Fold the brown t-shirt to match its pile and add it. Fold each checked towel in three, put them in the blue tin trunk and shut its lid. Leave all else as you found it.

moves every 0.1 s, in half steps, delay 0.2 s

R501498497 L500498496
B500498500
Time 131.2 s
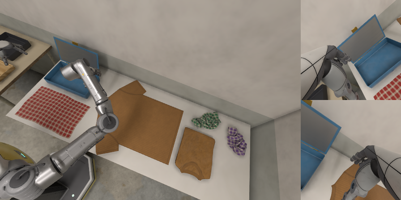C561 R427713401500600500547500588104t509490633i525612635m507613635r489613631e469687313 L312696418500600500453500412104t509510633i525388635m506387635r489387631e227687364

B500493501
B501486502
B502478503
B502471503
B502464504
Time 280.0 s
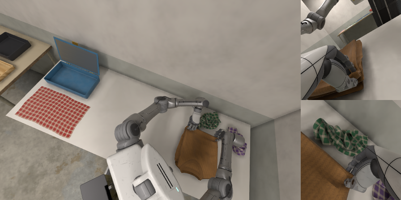C561 R678778322492598480527522594017t516533634i525566636m507566635r489566631e627715236 L621778345489595471514530594015t516465634i525434635m506434636r489434631e550726366

R496496497i500502500m500503500r500503500 L497498499t499504500i500497500m500497500r500496500
Ri500502500 L498498501t500502500i500499500m500499500r500499500
R499496498502500499500t500498500i500503500m500504500r500504500 L500496500t499504500i500496500m500496500r500496500
R499496498t500499500i500501500m500501500r500501500 Lt500501500i500498500m500499500r500499500
R498496496504500498500t499496500i500504500m500504500r500504500 L500496500t499504500i500495500m500496500r500496500
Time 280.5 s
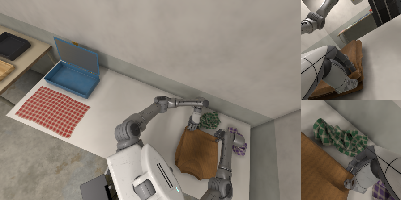C561 R678777322492598480527522594021t515532634i525569635m507569635r489570631e627715236 L621778345489595471514530594020t516468634i525431635m506431635r489430631e550726366

R496494497t500499500i500501500m500501500r500501500 L498496501t500501500i500499500m500499500r500499500
R498494496504500498500t499496500i500504500m500504500r500504500 L498494501t499504500i500496500m500496500r500496500
R498492496505500497500t500499500i500501500m500501500r500501500 L498494501t500501500i500499500m500499500r500499500
R497482495510500497500t499496500i500504500m500504500r500504500 L499484503506498499500t499504500i500496500m500496500r500496500
R495468491512500496500t500499500i500501500m500501500r500501500 L498470501512496496500t500501500i500499500m500499500r500499500
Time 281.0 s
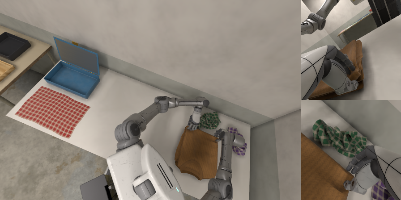C561 R678777323493598482527519594028t515529634i525572635m507573635r489573631e627716235 L621777346489595471514530594027t515471634i525427635m506427635r489427631e551725366

R494456488515500494500t499496500i500504500m500504500r500504500 L497458499517494494500t499504500i500496500m500496500r500496500
R494450488517500494500t500499500i500501500m500501500r500501500 L494452501520492494500t500501500i500499500m500499500r500499500
R493452486515500494500t499496500i500504500m500503500r500503500 L491452500518490495500t499504500i500496500m500496500r500496500
R493458486513500495500t500499500i500501500m499500500r500501500 L490456498512488496500t500501500i500499500m500499500r500499500
R492462484512500496500t499496500i500503500m500503500r500503500 L487460497510486497500t499504500i500497500m500497500r500497500
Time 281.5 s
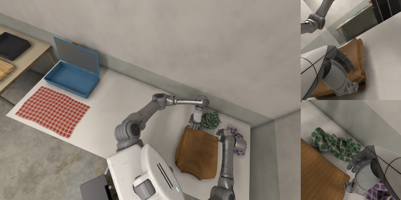C561 R678768322498600494528507596036t514525634i525577635m507577635r489578632e630719223 L621770348493598482511519598036t514475634i525423635m506423635r489423631e546723371

R491462482512500496500t500499500i500501500m500501500r500501500 L486462498510484497500t500501500i500499500m500499500r500499500
R490462480512500496500t500497500i500503500m500503500r500502500 L481462498508480498500t500503500i500498500m500497500r500497500
R489464479510500497500t500499500i500501500m500501500 L478462498508478498500t500501500m500499500r500499500e465488525
R486464478510498497500t500497500i500502500m500502500r500502500 L476462497508478498500t500503500i500498500m500498500r500498500
R485466476510500497500t500499500r500501500 L476462497506476499500t500501500i500499500
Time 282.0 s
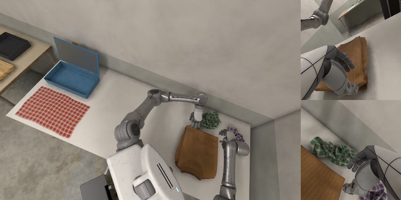C561 R676758318503600505528495596042t514522634i525580635m507580635r489580632e632722212 L618759348498600492497508600041t514478634i525420635m506420635r489420631e537721378

R486468473510500497500t500498500i500502500m500502500r500502500 L473464496504472500500t500502500i500498500m500498500r500498500
R485470472508500498500i500501500m500501500r500501500 L469466496504472500500i500499500m500499500r500499500
R484470472506500499500t500498500i500502500m500502500r500502500 L466466495504470500500t500502500i500498500m500498500r500498500
R484470472506500499500 L466468495504468498500m500499500
R487482480 L478478496502478499500
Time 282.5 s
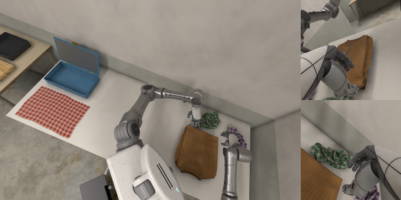C561 R673750313506599513528486595047t513520634i525582635m507582635r489583632e632724202 L612750348500600498474502597046t513480634i525418635m507417635r489417631e525718385

L489492497t500501500
R499500498500500500500
hold
hold
hold
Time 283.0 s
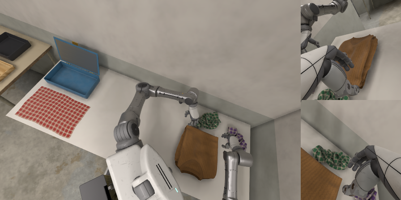C561 R671746309506598516528483595049t513518634i525584635m507584635r489584632e632725197 L607746348500600500459500591049t513482634i525417635m507416635r489416631e517717387

hold
hold
L500498496
hold
R498496496
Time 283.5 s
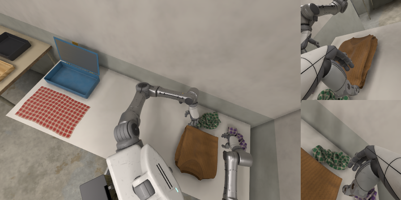C561 R670746309506598516528483595049t513518634i525584635m507584635r489584632e632725197 L607746348500600500459500591049t513482634i525417635m507416635r489416631e517717387

R498496496
hold
B501499502
B503495509
B506488521
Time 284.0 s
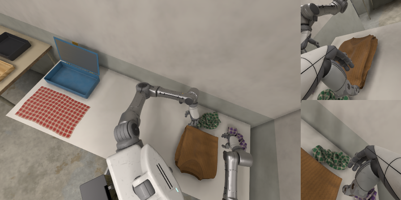C561 R670746309506598516528483595049t513518634i525584635m507584635r489584632e632725197 L607746347500600500459500591049t513482634i525417635m507416635r489416631e517717387

L501498497 B510482533
B514476544
B517471553
B520466562
B522463569
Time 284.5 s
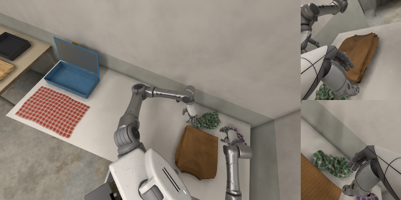C561 R670746320505598517519483597049t513518634i525584635m507584635r489584632e642725205 L604746352500600500451500587049t513482634i525417635m507416635r489416631e511717383

B524460574
B526459577
B527458579
B526458579
B525458578
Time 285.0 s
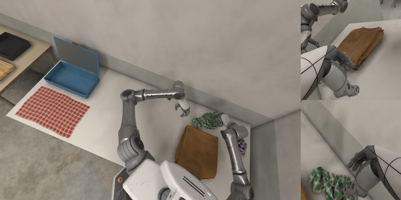C561 R663746352500598517491483598049t513518634i525584635m507584635r489584632e666725231 L590746364500600500429500570049t513482634i525417635m507416635r489416631e494717370

B524461574
B522464568
B520467560
B517471552
B513477543
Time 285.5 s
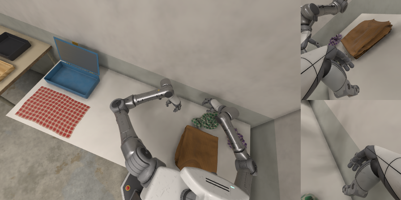C561 R648746379495599517465483592049t513518634i525584635m507584635r489584632e684725264 L574746371500600500412500548049t513482634i525417635m507416635r489416631e479717350

B509483532
B506489520
hold
hold
hold
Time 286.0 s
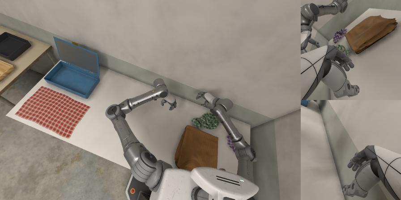C561 R639746390493599516453483587049t513518634i525584635m507584635r489584632e689725283 L567746373500600500407500537049t513482634i525417635m507416635r489416631e475717339

hold
hold
hold
R536502483500500496500i500499500m500499500
R572504469497500490500r500499500
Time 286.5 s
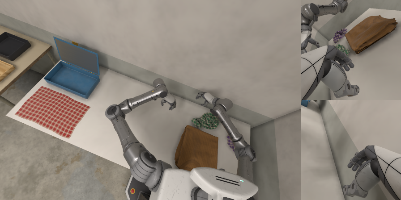C561 R638746390493599516454483587049t513518634i525584635m507584635r489584632e689725283 L567746373500600500407500537049t513482634i525417635m507416635r489416631e475717339

R590508465496500488500
R586512467497500490500t500501500i500499500m500499500
R581518469498500492500
R577520471498498492500i500499500m500499500r500499500
R575522475t500501500
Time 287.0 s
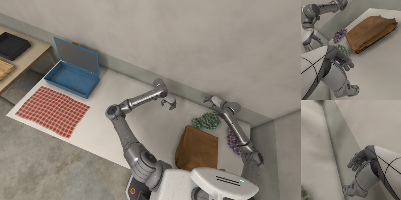C561 R658748383501599514452488587048t513519634i525583635m507583635r489583632e698723275 L567746373500600500407500537049t513482634i525417635m507416635r489416631e475717339

R573524476498500496500
R569528478
R567532481
R565540482
R564544485
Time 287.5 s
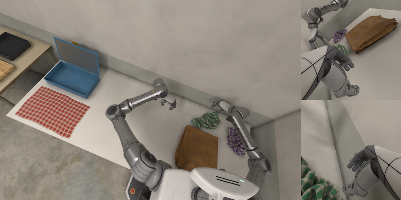C561 R675754378505599513451491587046t513519634i525582635m507582635r489582632e706722265 L567746373500600500407500537049t513482634i525417635m507416635r489416631e475717339

R559550488
R554548490
R533530494
R512510496
hold
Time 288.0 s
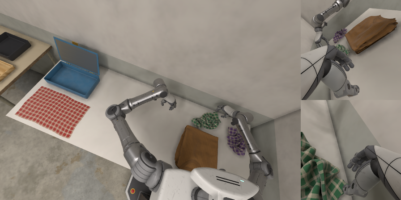C561 R693768374504599513451491587046t513520634i525582635m506582635r489582632e708724259 L567746373500600500407500537049t513482634i525417635m507416635r489416631e475717339

hold
hold
hold
R496498502
hold
hold
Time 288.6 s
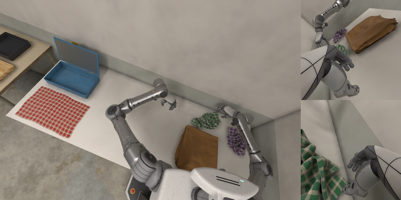C561 R693769374505599513452491587046t513520634i525582635m506582635r489582632e708724259 L567746373500600500407500537049t513482634i525417635m507416635r489416631e475717339

hold
R500504500504486498500t500501500i500499500m500499500r500499500
R502512504504470495500t500502500i500498500
R503514505504466495500t500504499
R503514505504466495500t500501500m500499500r500499500
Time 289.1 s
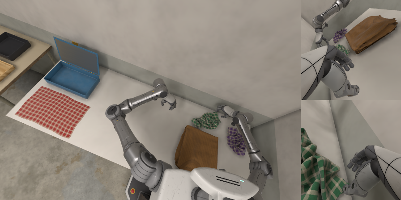C561 R693769375505599515445490583046t514520634i525581635m506581635r489582632e707724260 L567746373500600500407500537049t513482634i525417635m507416635r489416631e475717339

R503514505504468495500t500503500i500498500
R502514504504472495500t500506499i500496499m500498500r500498500
R502512504504474495500t500501500i500499500m500500501
R502516504503476496500m500499500
R502516504501478497500m500499500
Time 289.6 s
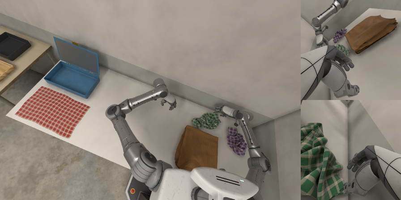C561 R694774377504598520423490564037t514526634i525577635m506580635r489580632e705722266 L567746373500600500407500537049t513482634i525417635m507416635r489416631e475717339

R502516504501482497500t500499500i500499500m500498500r500499500
R499516503501486497500t500503500i500498500m500499500
R500516500501488497500t500501500i500499500m500499500r500499500
R500516500501490497500
R500518500499492498500t500499500
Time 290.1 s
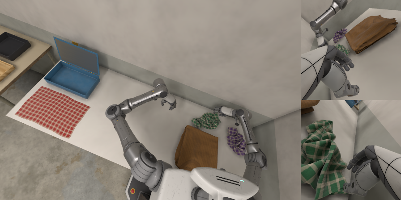C561 R695779379503598522413492549037t514525634i525577635m506578635r489579632e701722272 L567746373500600500407500537049t513482634i525417635m507416635r489416631e475717339

R500520500499494498500
R500520500499494498500r500499500
R500518500m500499500
R500518500500496500500m500499500
R499520498i500499500
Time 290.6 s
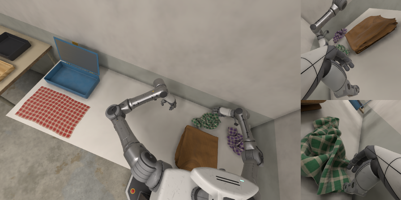C561 R695785379503598522410493543037t514524634i525577635m506578635r489578632e698722277 L567746373500600500407500537049t513482634i525417635m507416635r489416631e475717339

R499518498
R501510497
hold
R498498496
hold
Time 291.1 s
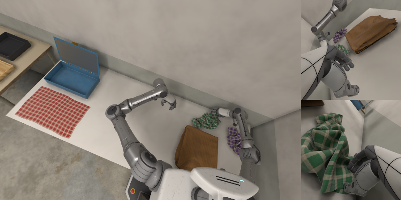C561 R695789380502598522409493542036t514525634i525576635m506577635r489577632e695723279 L567746373500600500407500537049t513482634i525417635m507416635r489416631e475717339

Rt500501500i500499500m500498500r500498500
Rt500503500m500499500r500496500
Rt501511498i499494499m500497499r500494500
Rt501518496i499490498m500495499r500495500
Rt501518495i499490497m500494498r500496500
Rt500513496i499492498m500495499r500497500
Rt499507498i500495499m500496499r500497500
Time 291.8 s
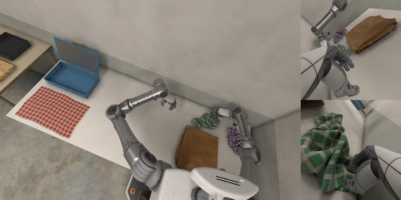C561 R695789380502598521409493542017t517538632i524569634m506572634r489571632e695723279 L567746373500600500407500537049t513482634i525417635m507416635r489416631e475717339

Rt499504499i500496500m500497500r500497500
Rt499504500i500496500m500497500r500497500
Rt499505499i500496499m500497500r500497500
Rt499506499i500495499m500496500r500497500
Rt499506498i499494499m500496500r500496500
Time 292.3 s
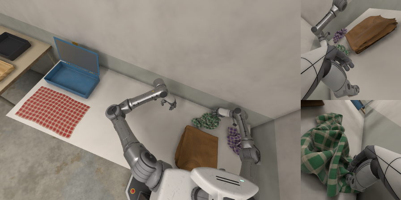C561 R695789380502598521409493542003t518546630i524563633m506567634r489567632e695723279 L567746373500600500407500537049t513482634i525417635m507416635r489416631e475717339

Rt499506498
Rt500507497i499493498m500496499r500497500
Rt500508497i500493498r500498500
Rt500509497i500492498r500498500
Rt500509497m500497499
Rt500510497m500496499r500498500
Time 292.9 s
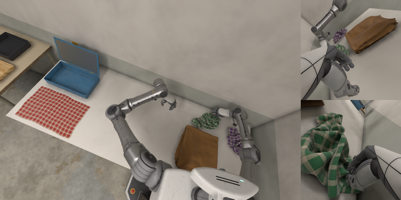C561 R695789380502598521409493542000t518546631i525561634m506563634r489561632e695723279 L567746373500600500407500537049t513482634i525417635m507416635r489416631e475717339

Rt500510496i498492497
Rt500510496i498491497r500498500
Rt500511496m500497499
Rt500511496
Rt500511496i499490497m500497499
Rt500511496m500496499r500499500
Rt500511496
Rt501512495i498490496r500499500
R497488495t501512495r500499500
R494468492t501513495m499496498
R491452487t501512495
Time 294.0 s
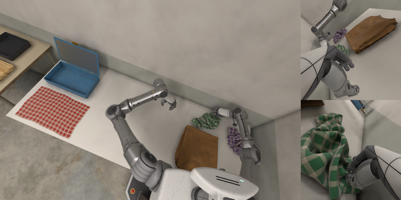C561 R695789380502598521409493542000t518546632i525561635m507560634r489557632e695723279 L567746373500600500407500537049t513482634i525417635m507416635r489416631e475717339

R490446485t501512495i498489496e525482483
R487450484t501512495
R483452484500500500500t501512495
R480454483497502499500t501512495
R479454482496504500500t501513495m500496499
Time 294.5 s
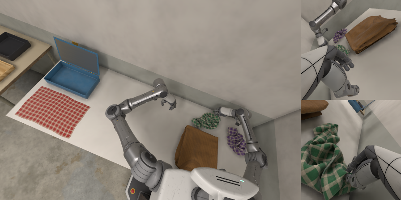C561 R693778377503598522409493542000t518546632i524561635m506560634r489557632e701720273 L567746373500600500407500537049t513482634i525417635m507416635r489416631e475717339

R478456480494506501500t501513495
R477458478494508501500t501513495
R473458478494510501500t501513495r500499500
R470460477493512499500t501513495m500496498
R475470482494510501500t501513495
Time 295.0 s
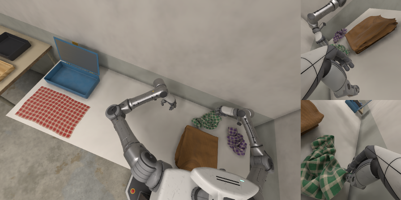C561 R687766372504598517412496547000t518546632i524561635m506560635r489557632e707717267 L567746373500600500407500537049t513482634i525417635m507416635r489416631e475717339

R488484490t501513495
R496496497498500501500t501513495
Rt501513495
Rt501513495
Rt501513495
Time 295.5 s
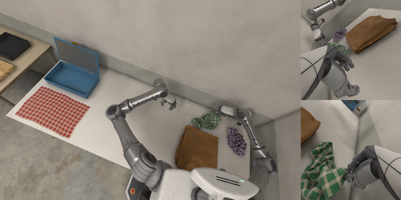C561 R683761369505599513414498552000t518546632i524561635m506560635r489556632e709716265 L567746373500600500407500537049t513482634i525417635m507416635r489416631e475717339

Rt501513495
Rt501513495m500495498
R498496496t501513495 Lm500499500
R493472495502500499500t501513495 L499494494498496496500
R485442492505500497500t501513495i498488496 L499490489498492492500t500501500i500499500r500499500
R478422491507500496500t501513495 L497486486497490490500
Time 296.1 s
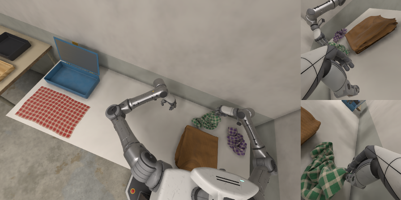C561 R683761369505599513414497552000t518546632i524561635m506560635r489556632e709715265 L567746373500600500407500537049t513482634i525417635m507416636r489416631e475717339

R476418492508500498500t501514495r500499500 L499486485496490488500
R477420494506500499500t501514494 L500486487496490488500t500501500i500499500
R477424494506500499500t501514494i499488495e509468504 L503486487496490488500m500499500
R477424494507500496500t501514494i499487495 L502486486496490488500t500501500r500499500
R478422491507500496500t501514494m500494498 L502486483498490488500
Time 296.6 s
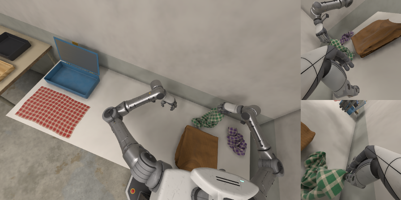C561 R677741368507598519414496551000t518546633i524561636m507559635r489555632e712709263 L567742370510599497405510528051t513483634i525415635m507416636r489415631e470719335

R476420492508500498500t501514494 L504486482498490488500t500501500i500499500m500499500r500499500
R476422492508500498500t501514494 L504486482496488488500
R477422494508500498500t501515494 L505486484496488488500t500501500i500499500r500499500
R477424494508500498500t501515494r500499500 L505486484498490488500
R474422493508500498500t501515494 L505486484498490488500t500501500i500499500m500499500r500499500
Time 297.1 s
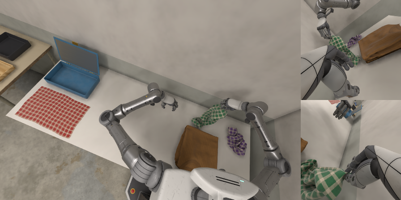C561 R671720367510596526414495551000t518546633i526560635m507559635r489555632e714701264 L569739366521598496404522518053t513484634i525414635m507414636r488414631e466722331

R474422493507500496500t501515494 L504486482498490488500
R474422493507500496500t501515494 L506484481498490488500t500501500r500499500
R477422494508500498500t501515494 L506484481500490487500i500499500
R477422494510500497500t501515494 L509484482500490487500
R474422493510498497500t501515494 L510484481498490488500t500501500m500499500
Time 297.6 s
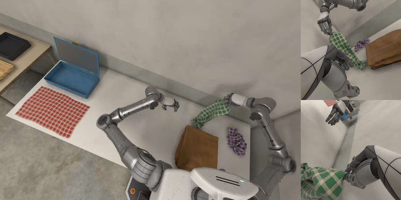C561 R664700366513594533414494551000t518546633i526560635m507559635r489554632e714692267 L571735362532595497406533508055t513485634i525414635m507413636r488413631e462725325

R474422493510498497500t501515494 L510484479498490488500
R475422495509500495500t501515494 L511484478500490487500r500499500
R474422493509500495500t501515494 L511484478502490486500i500499500
R472422494510498497500t501515494 L513482477502488486500t500501500
R472422494510498497500t501515494 L512484476502488486500
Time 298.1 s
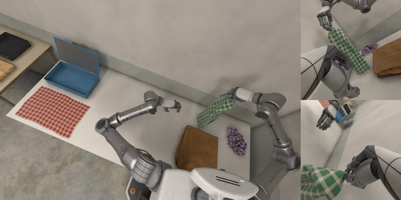C561 R658679366516590541414493550000t518546633i526560635m507559635r489554632e713682271 L574731357544590500410544499057t513486634i525413635m507412636r488412631e460730320

R473422496510500497500t501515494 L515482477502490486500m500499500r500499500
R472422494510500497500t501515494 L515482477502490486500
R472422494510500497500t501515494 L517484476502490486500i500499500
R475424495512498496500t501515494 L518484475502490486500
R475426495512498496500t501515494 L517482476502490486500
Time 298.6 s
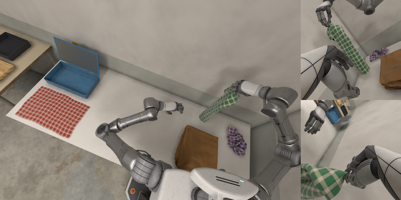C561 R651659365518586549413491548000t518546633i526560635m507559635r489554632e709671277 L578726352555584506417555491058t513486634i525412635m507412635r488411631e461737314

R482448496t501515494 L511486483502492490500
R491478496504500498500t501515494
Rt501515494
Rt501515494
Rt501515494
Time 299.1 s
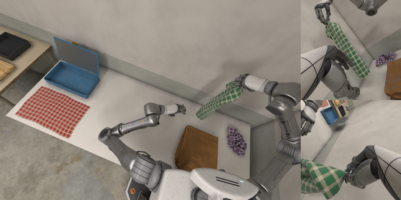C561 R646646365519582554412490547000t518546633i526560636m507559635r489554632e705662280 L581723349561579511422562487059t512486634i525411635m507411635r488411631e464745309

Rt501515494
R500498496t501515494
R502498495t501515494 L501500497
Rt501515494
Rt501515494 L501500497
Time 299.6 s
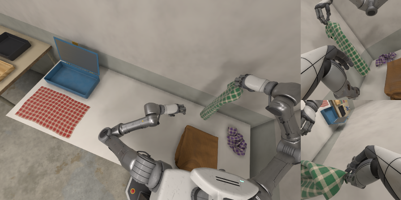C561 R646646365520582554412490547000t518546633i526560636m507559635r489554632e705663280 L582723349561579511422562487059t512486634i525411635m507411635r488411631e464745309

Rt501515494
Rt501515494
Rt501515494
Rt501515494 B499503500
Rt501515494 B496509500
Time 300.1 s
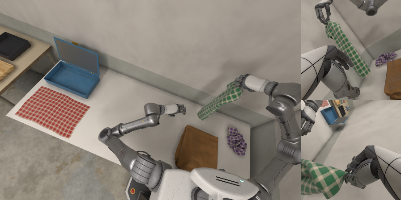C561 R647646365520582554412490547000t518546633i526560636m507559635r489554632e706663280 L582724349561579511422562487059t512486634i525411635m507411635r488411631e464746309

Rt501515494 L496498497 B492517500
Rt501515494 B487526499
Rt501515494 B484534499
Rt501515494 B480540499
Rt501515494 B477546499
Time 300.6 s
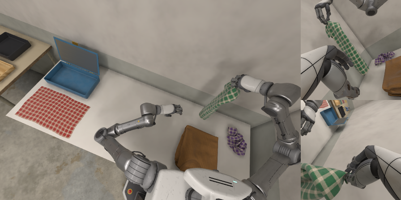C561 R639646364519582554413489547000t518546633i526560636m507559635r489554632e698662279 L573724348560579510422561487059t512486634i525411635m507411635r488411631e457745308

Rt501515494 B475552499
Rt501515494 B473557499
Rt501515494 B471560499
Rt501515494 B470563498
Rt501515494 B470564498
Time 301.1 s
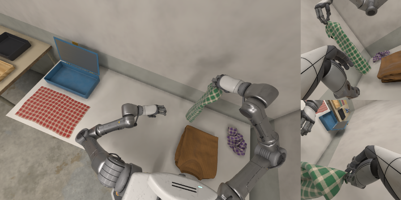C561 R609646360520582554413490548000t518546633i526560636m507559635r489554632e670663276 L544724345561579510422561487059t512486634i525411635m507411635r488411631e429745306

Rt501515494 B470564498
Rt501515494 B470563499
Rt501515494 B470561499
Rt501515494 B472557499
Rt501515494 B475553499
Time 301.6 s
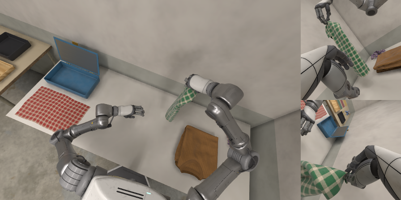C561 R572646357520582554413490548000t518546633i526560636m507559635r489554632e633663272 L507724341561579510422562487059t512486634i525411635m507411635r488411631e393745303

Rt501515494 B477548499
Rt501515494 B480542499
Rt501515494 B483536499
Rt501515494 B487528499
Rt501515494 B490520499
